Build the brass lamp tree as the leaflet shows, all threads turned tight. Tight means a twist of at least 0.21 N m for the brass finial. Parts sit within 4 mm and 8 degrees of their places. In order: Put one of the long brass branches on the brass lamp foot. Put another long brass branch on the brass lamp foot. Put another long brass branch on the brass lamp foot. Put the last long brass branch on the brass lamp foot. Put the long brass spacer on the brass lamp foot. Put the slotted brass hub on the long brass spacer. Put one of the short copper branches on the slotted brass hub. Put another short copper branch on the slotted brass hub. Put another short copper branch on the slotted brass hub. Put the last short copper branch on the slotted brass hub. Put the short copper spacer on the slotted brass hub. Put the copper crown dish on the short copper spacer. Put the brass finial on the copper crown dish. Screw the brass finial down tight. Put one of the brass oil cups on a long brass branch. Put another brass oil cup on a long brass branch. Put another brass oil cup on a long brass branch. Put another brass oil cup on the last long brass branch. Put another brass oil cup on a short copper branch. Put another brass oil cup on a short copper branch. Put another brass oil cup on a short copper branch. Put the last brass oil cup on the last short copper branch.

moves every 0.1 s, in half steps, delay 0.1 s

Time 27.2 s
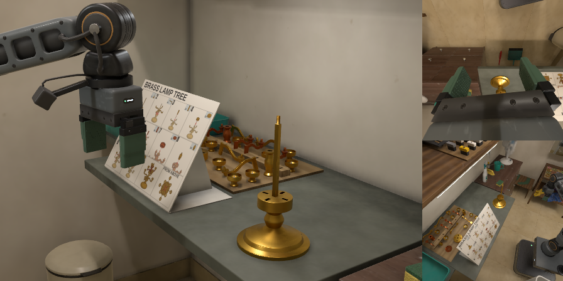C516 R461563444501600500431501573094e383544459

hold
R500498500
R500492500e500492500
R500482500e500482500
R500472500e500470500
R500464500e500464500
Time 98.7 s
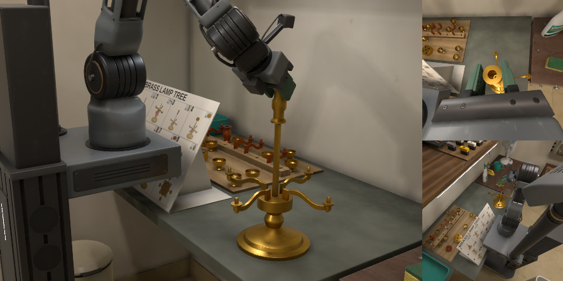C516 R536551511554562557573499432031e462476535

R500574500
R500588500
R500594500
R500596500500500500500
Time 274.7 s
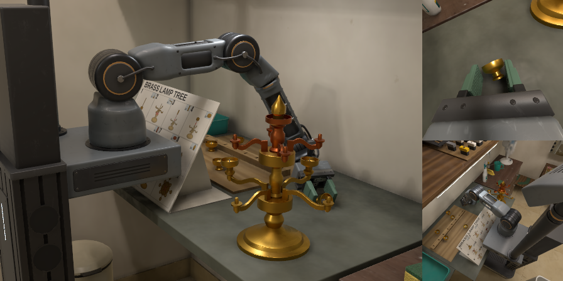C516 R573628559521544413403501477050e515539584

hold
hold
R500480500500500500512
R500462498504498501500
R502464498525494506500
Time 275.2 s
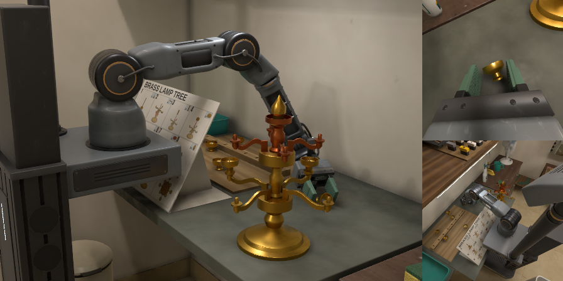C516 R573624559521545413403501477056e515535584

R502482498550490514500
R503492496568486521500
R501498496575484526500
R500500498571486525500
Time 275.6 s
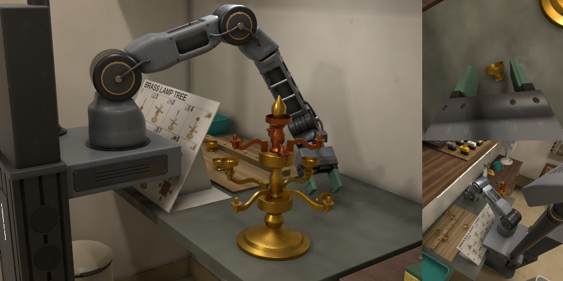C516 R573622558521575437405500469062e513521578

R502500500561488522500
R502500502554488520500
R500500500550488520500
R500498500547490521500
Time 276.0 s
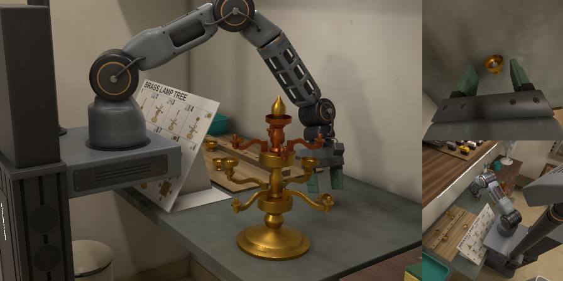C516 R573622558510597479409500459062e511511563

R498498500549490524500
R498500500556488529500
R498498498562486532500
R498498500554488529500
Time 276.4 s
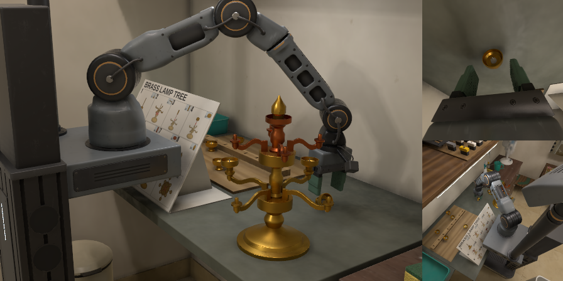C516 R573621557491598517412500452062e514517553

R498500502541490521500
R498502502524494512500
R498502500
hold
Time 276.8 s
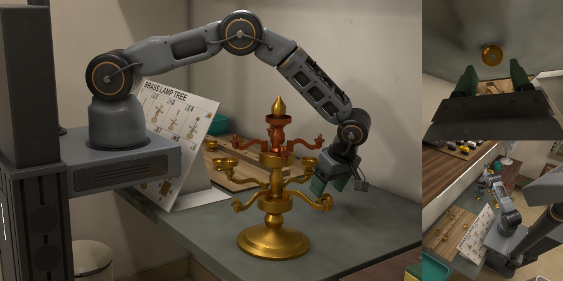C516 R573621557480592535415502448062e516524548

hold
hold
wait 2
R500502500
hold
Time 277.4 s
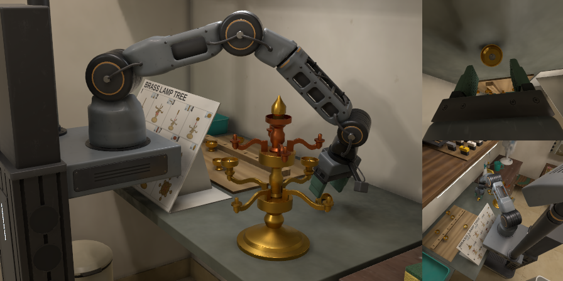C516 R573622557480592535415501448062e517524548

hold
hold
R500510500498502502500
R500522500
R500532500
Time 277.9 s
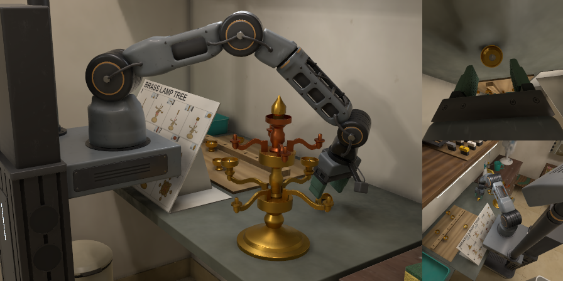C516 R573623557480592534414500448062e517525548

R500536500
R498532500
R498524500
R500512500
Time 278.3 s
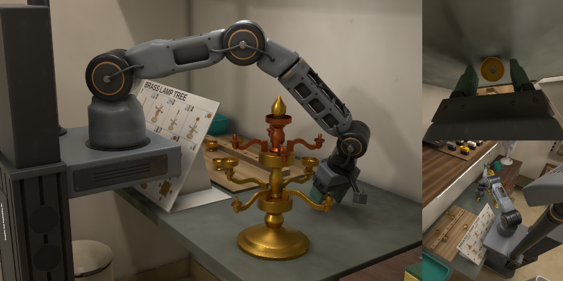C516 R573630557480592534414500448062e518530548

hold
hold
R500500500500502500460
R500500500500502500460
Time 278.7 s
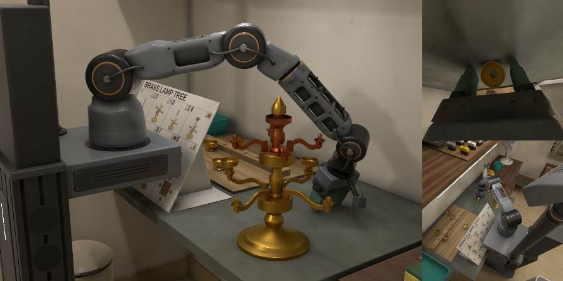C516 R573631557480592534414500449062e518530548

R500500500500500500460
R500500500500500500460
R500500500500500500460
R500500500500500500460
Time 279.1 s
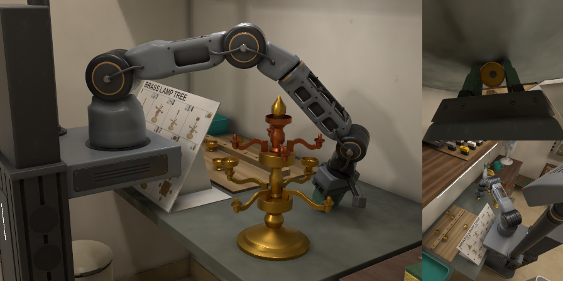C516 R573631557480592534414500449041e518530548

R500500500500500500490
R500500500500500500490
R500500500500500500490
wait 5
R500480500
R500456498498502500500
R505434481489514494500
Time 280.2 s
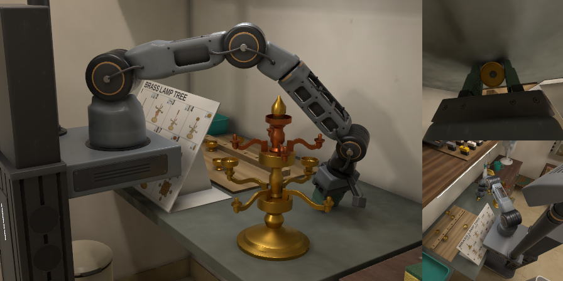C516 R573628557480592534414500449041e518527548

R510426459475528490500
R515422425461542488500
R517422399450554486500
R516428385443560489500
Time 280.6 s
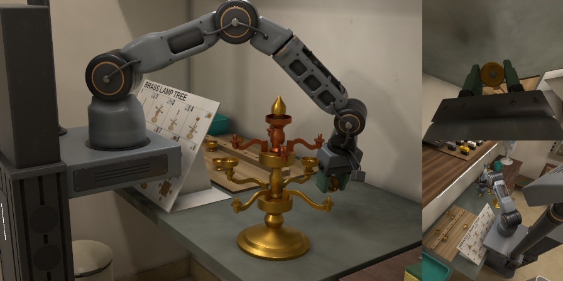C516 R575613546493598518404499471041e511511547

R512436382442562497500
R507442378439564505500
R499444372436566510500
R488446369436566519500
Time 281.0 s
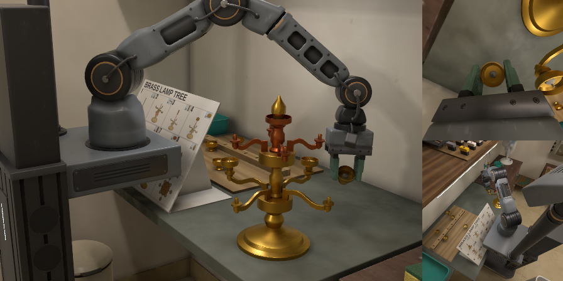C516 R577600522494597478401497516041e509509545

R477448373442564523500
R461460387449558527500
R447474409458550526500
R444492445472536522500
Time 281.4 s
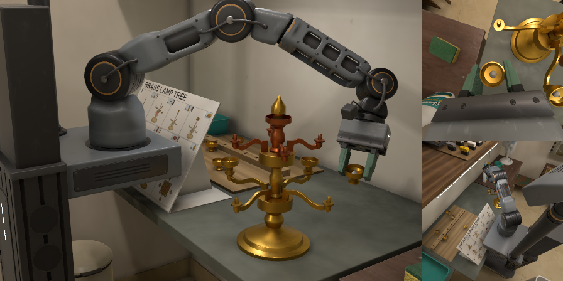C516 R571590497464580453419497558041e513519539

R453502477483522516500
R469504493
R488502498497504504500
hold
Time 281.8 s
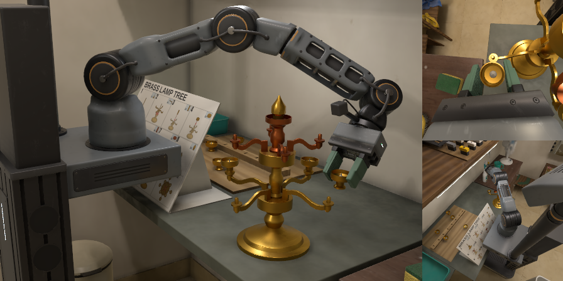C516 R563590492450572451427497569041e513520537

hold
R486500486
R472502469500498502500
R469504465
